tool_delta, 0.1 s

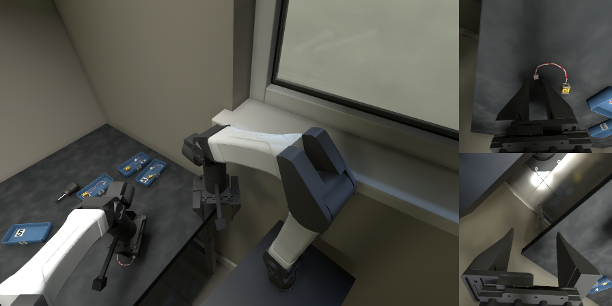R -33 578 333, 0 100 0, -100 0 -6, 75. L -285 690 277, 1 98 18, -100 0 4, 25. Camera 1510, 0 70 72, 100 0 0

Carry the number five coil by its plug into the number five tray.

R500500500500500500500 L501500506500500500500
